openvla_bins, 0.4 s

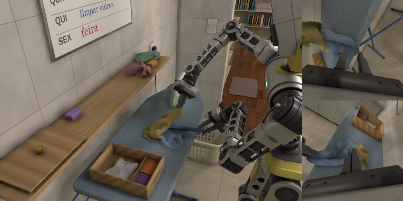R 141 28 1222, -36 86 -35, -82 -47 -32, 2. L 254 145 1239, -74 50 45, 65 71 27, 28. Base. Camera 1653, -2 -87 -50

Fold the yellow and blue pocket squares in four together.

128 128 128 128 128 128 1 140 112 116 138 123 130 64 128 128 128
